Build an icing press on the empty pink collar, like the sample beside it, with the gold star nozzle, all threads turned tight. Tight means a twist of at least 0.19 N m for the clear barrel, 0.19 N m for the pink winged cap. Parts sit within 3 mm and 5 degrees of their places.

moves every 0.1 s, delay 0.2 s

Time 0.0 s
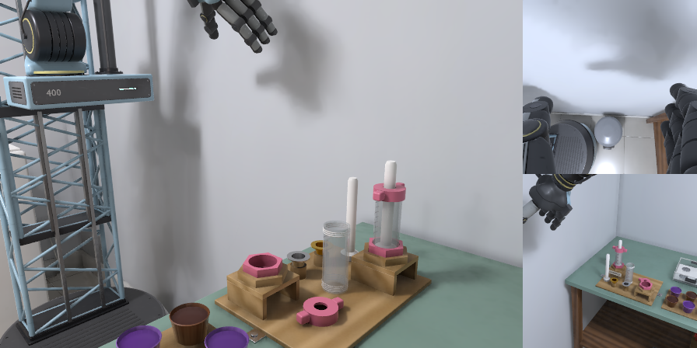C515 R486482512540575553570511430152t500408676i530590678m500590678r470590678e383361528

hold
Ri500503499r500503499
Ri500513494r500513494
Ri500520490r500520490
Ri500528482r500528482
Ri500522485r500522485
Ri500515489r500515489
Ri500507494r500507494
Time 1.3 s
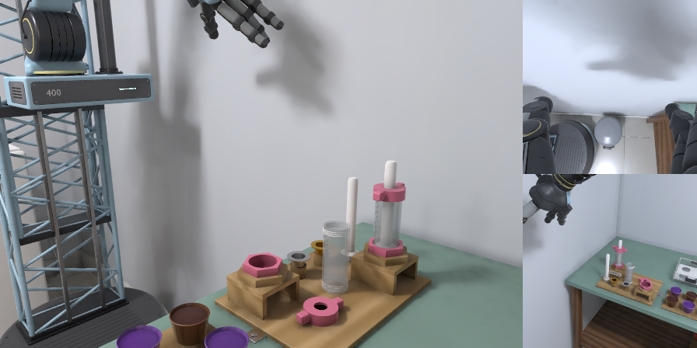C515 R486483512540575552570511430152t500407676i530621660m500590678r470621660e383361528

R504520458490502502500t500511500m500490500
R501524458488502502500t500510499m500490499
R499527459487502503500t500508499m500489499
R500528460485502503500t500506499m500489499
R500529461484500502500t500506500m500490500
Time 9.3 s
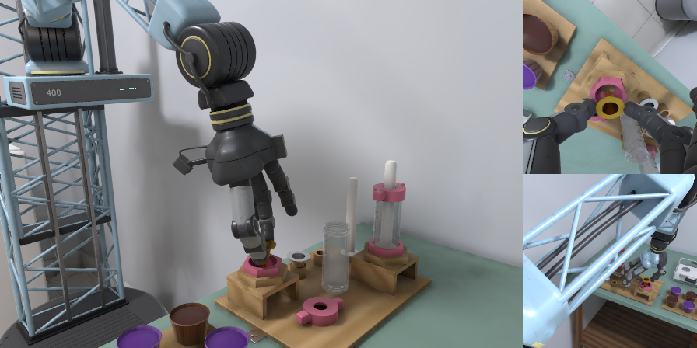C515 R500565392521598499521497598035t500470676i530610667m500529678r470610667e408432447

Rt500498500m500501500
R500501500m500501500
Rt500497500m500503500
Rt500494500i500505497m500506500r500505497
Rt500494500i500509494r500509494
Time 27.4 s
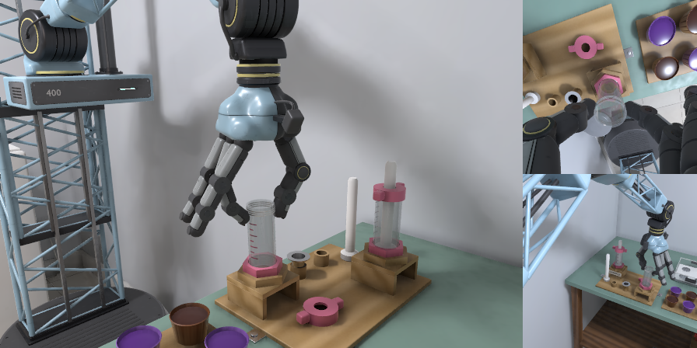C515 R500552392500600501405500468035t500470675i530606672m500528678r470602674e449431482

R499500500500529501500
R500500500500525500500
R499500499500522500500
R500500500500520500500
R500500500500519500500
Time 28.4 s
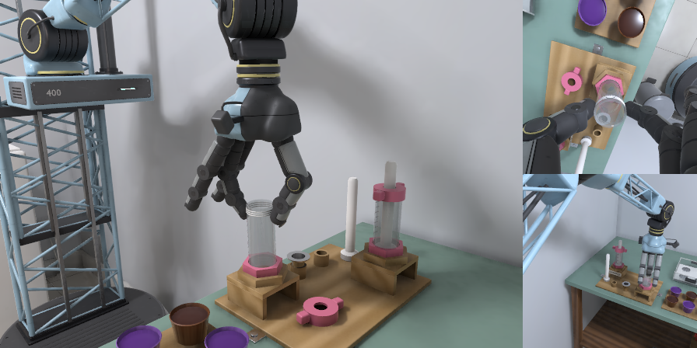C515 R500552392500600500417500556035t500470676i530606672m500528678r470602674e455435487

R500500500500520500500
R500500500499520500500
R499500499499520500500
R499500499500519500500
R499500499500514500500e508509505
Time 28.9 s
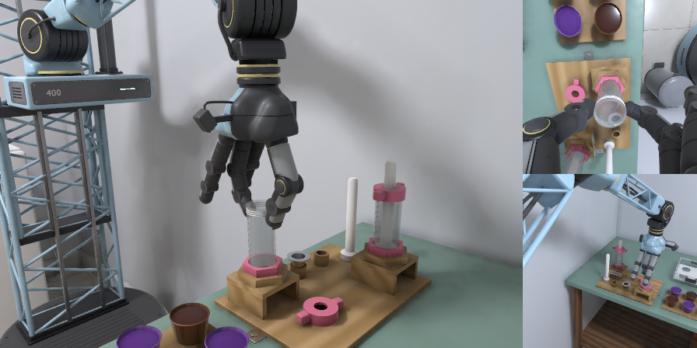C515 R500552392500600500442500581035t500470676i530606672m500528678r470602674e457436489

R499501499500508500500m500478493e510511508
R500500501500496500500e497497496
R500500500
hold
hold
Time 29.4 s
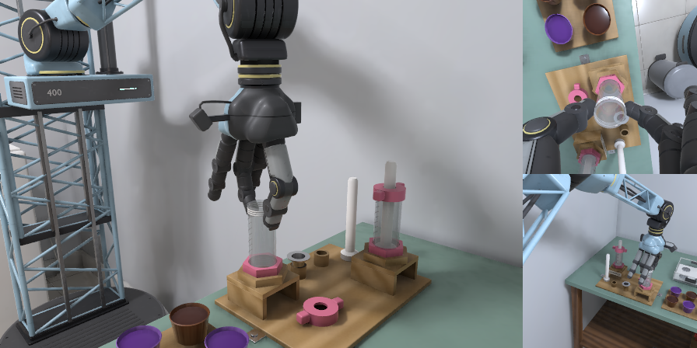C515 R501552393500600501450499587035t500470676i530606672m500529678r470602674e459439491

hold
hold
hold
Rt500507498m500489497r500503498
Rt500501500m500499500r500501500
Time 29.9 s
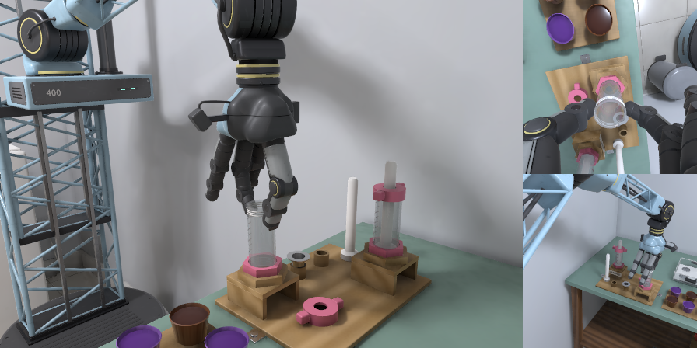C515 R500552392500600501450499587035t500470676i530606672m500529678r470602674e458437490

Rt500499500m500501500
hold
Rt500499500m500500499
Rt500499500i500501499m500501500
Rt500495500i500503498m500504500r500503498
Rt500495500m500505500
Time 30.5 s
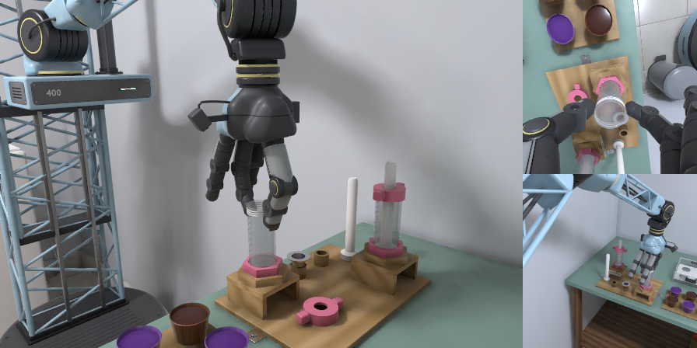C515 R500552392500600500450500587039t500468676i530606672m500531678r470603674e458437490

Rm500503500r500502499
Rt500499500i500509494r500511493
R505496506499493499500t500497500i500510492m500502500r500513491
R515489516497481498500t500496500i500510493m500504500r500508494
R524484526494468496500i500510492r500511491
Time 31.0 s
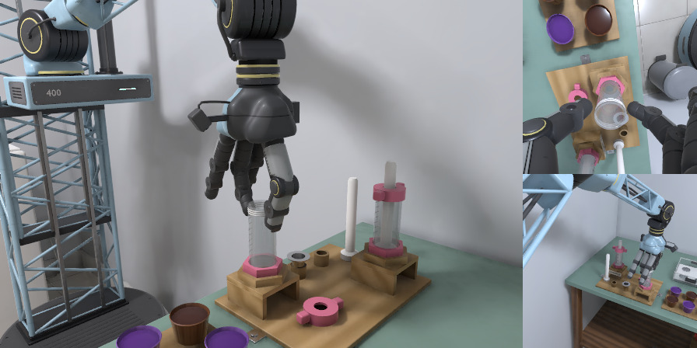C515 R500552392500600500450500587048t500464676i530612667m500535678r470610669e458437490

R529485533491459495500m500502500r500509492
R530488534489454496500t500504500i500505495m500495500r500510491
R530490534487452497500t500508500m500491500r500507494
R530492534485452498500t500503500m500497500
R530493533484453499500t500506499i500499501m500492498r500504497
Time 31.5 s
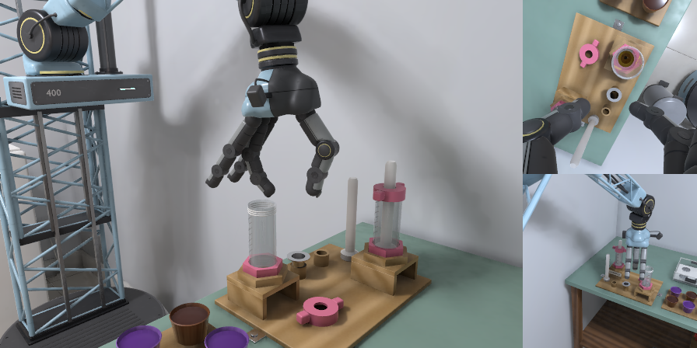C515 R514545407510599490408514537051t500462676i530623658m500536678r470619662e456423501

R531494534483453501500t500501500i500501500m500499500r500502498
R533496536481453503500t500504500m500495500r500501499
R532498535481458503500t500502500m500498500
R529501530484466503500t500510498i500496503m500486496r500497503
R521503520489478502500t500502500i500499500m500499500r500501499
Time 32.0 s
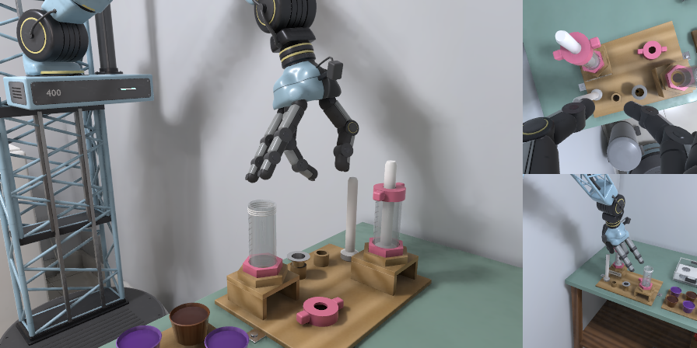C515 R528543422524594476410512458039t500467676i530625657m500530678r470624658e452409510

R510503509495490501500t500503499i500499500m500496499r500499500
Rt500499501i500503498m500505502r500502498
hold
Rt500499501
R501503500
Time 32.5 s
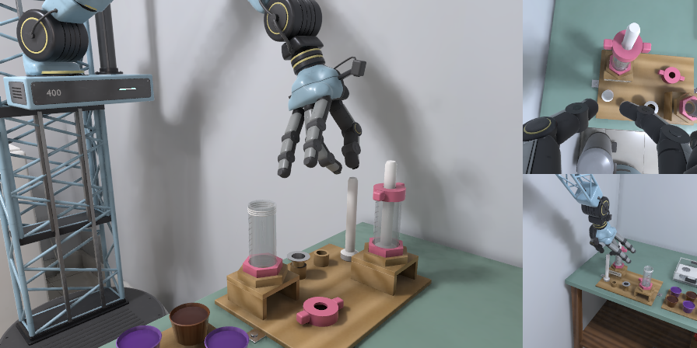C515 R538543431530590470430500428029t500472675i530625657m500524677r470624657e452408515

R502508499
R504515497
R507521494
R507521493501499500500
R505516495
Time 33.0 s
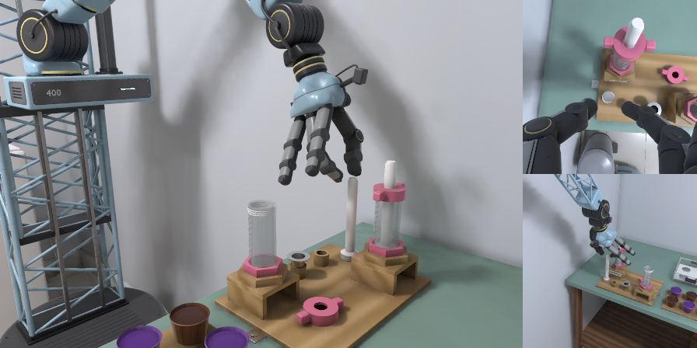C515 R539548431530590470430500429032t500471676i530624658m500526678r470625657e454410514

R503509496t500503500m500498500
R502505499t500507500m500494500
R501503499t500510500m500491500
Rt500502500m500498500
Rt500508497i500499501m500489496r500496504
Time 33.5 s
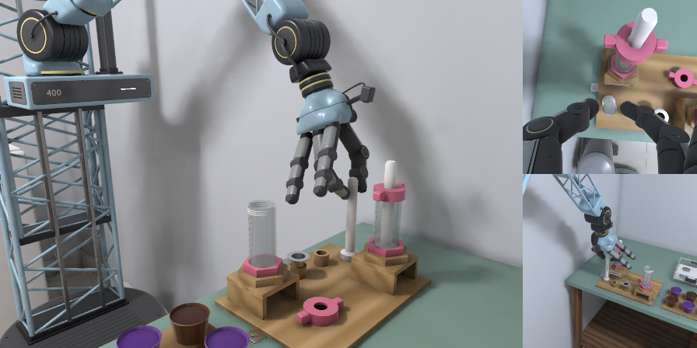C515 R541554429531591471431500428026t500474676i530624658m500523678r470625657e456416510

Rt500502500i500501499m500499500r500499500
Rt500504500m500497501
R498494499t500504499i500500499m500495499r500499500
R496483498t500511496i500497503m500482493r500499501
R491470493499499500500t500516493i500493505m500474487r500497503
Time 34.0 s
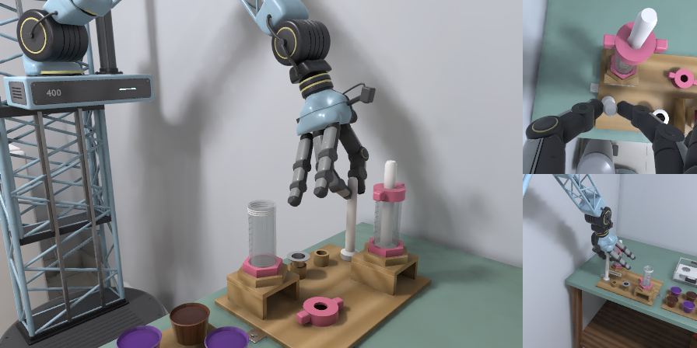C515 R541554428531591471431500428015t500480676i530623658m500519678r470620661e457417510

R483459487499497501500t500515494i500492506m500477489r500494504
R477454481500495501500t500516494i500492506m500476489r500493505
R472453477501493500500i500492505r500493505
R469456475502491499500i500492505r500492505
R467457473502491498500t500515494i500492505m500477490r500492505
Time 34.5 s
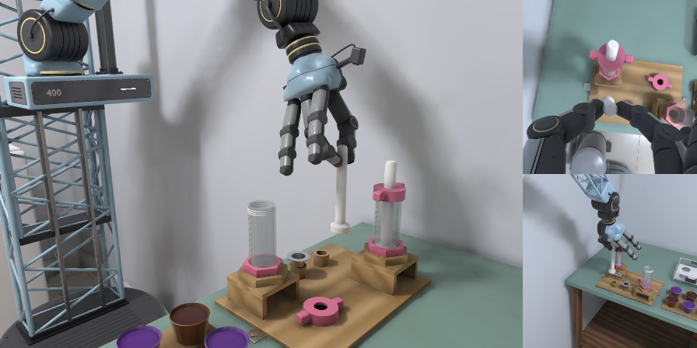C515 R535538424531591471433499425012t500481675i530614666m500516677r470613666e448406509

R466461471502491499500i500492505
R464465470500492500500t500514494i500492505m500478490r500494503
R462470467499493501500i500494503
R459477465498494502500t500513495r500495502
R461486466499495501500r500495502
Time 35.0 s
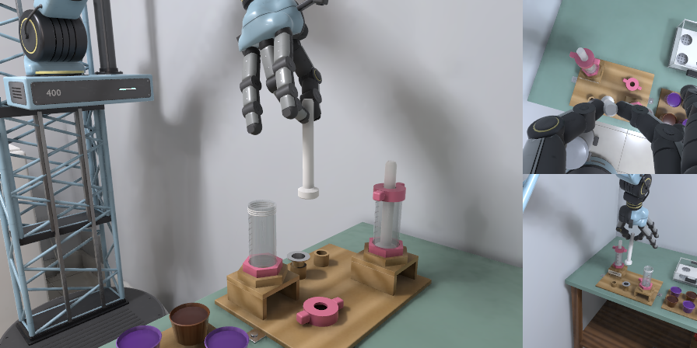C515 R518517409536590477446501416012t500481675i530602673m500516677r470604672e427392496

R467498472i500498501r500495502
R477504481500499500500
R490504491
R498501498
hold
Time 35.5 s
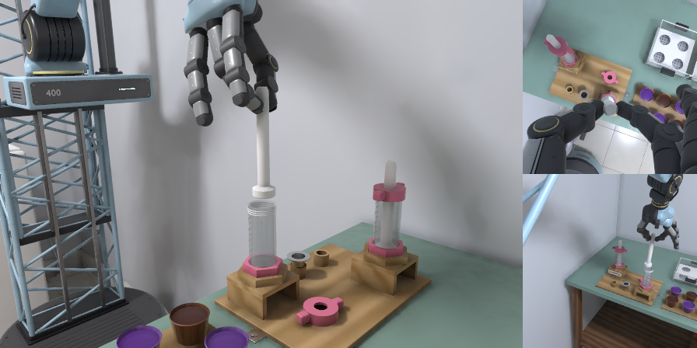C515 R500512394537590478452499412012t500481675i530597676m500516677r470596676e415390488

hold
R499502499
R498506498
R499510498
R500513499
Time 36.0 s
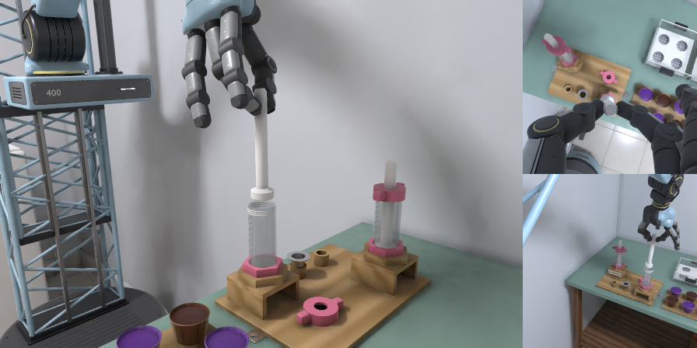C515 R500513393537590478452498412012t500481675i530597676m500516677r470596676e415390487

R500518500
R500523501
R500531501
R500537501
R500541500
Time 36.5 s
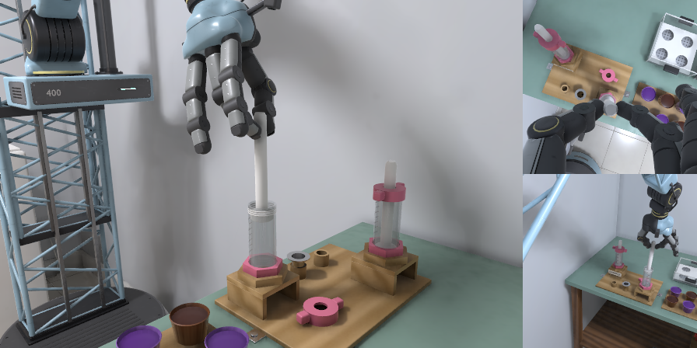C515 R500520393537591478452498412012t500481675i530597676m500516677r470596676e416393484

R499539500t500510496i500499500m500484493
R499529501t500503499m500494498
R499518501t500499500i500501500m500501500
R500508500i500501500
R500505500t500499500
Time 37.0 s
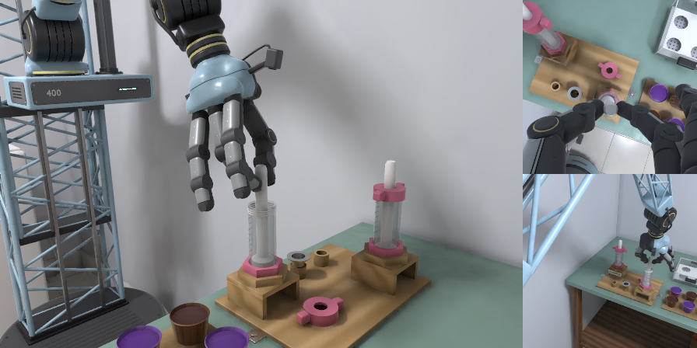C515 R500540393537590478452498412013t500481675i530595676m500517677r470596676e419402477

Rt500499500m500500499
Rt500497500m500502500
Rt500492500i500509495m500507500r500510495
Rt500491500i500515491m500509501r500519489
Rt500493500i500520487r500520488
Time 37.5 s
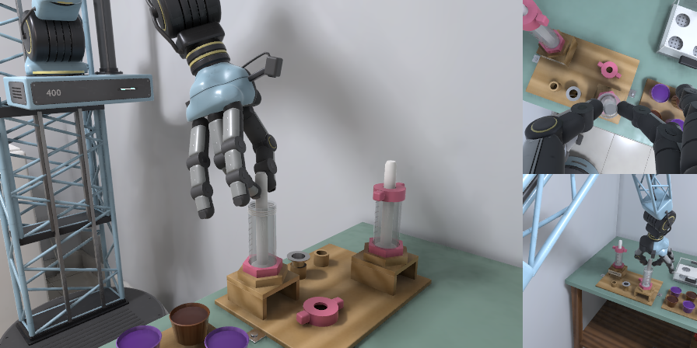C515 R500542393537590478452498412018t500478675i530597676m500520677r470596676e420403475

Ri500518487m500503500r500518488
R502500499500500501500i500514490m500502500r500512491
R513500492502500503500t500496500m500505500r500508494
R526502485505500506500t500492500i500505496m500508500r500504496
R532511482506500509500t500489500m500510500e535540494
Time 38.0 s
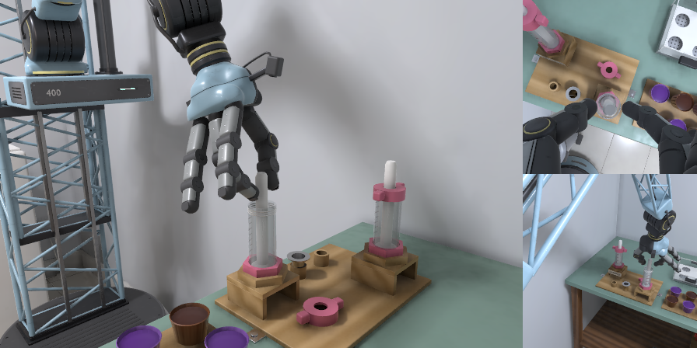C515 R500542393536591478452498412034t500470675i530621660m500528678r470621660e420403476

R531520483507500510500m500508500r500501499
R526525484506499510500
R522528487505496509500
R518531490504493509500
R515531491503491509500
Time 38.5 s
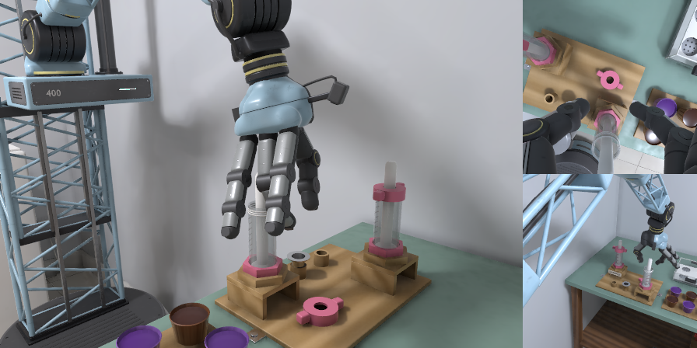C515 R513548385522597488452501412055t500460676i530625657m500538678r470624657e436424472

R512531493502483509500
R509532496501474508500
R506533496501472507500
R504532497502481506500
R504529499502490505500
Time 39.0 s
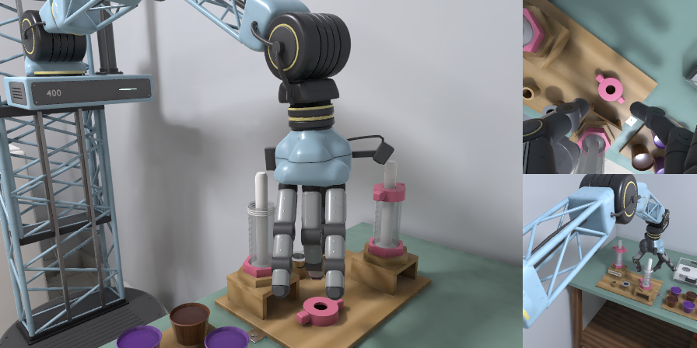C515 R520565382507600497476499403056t500459676i530625657m500539678r470624657e445455466

R502518500501496503500
hold
hold
R500499500
hold
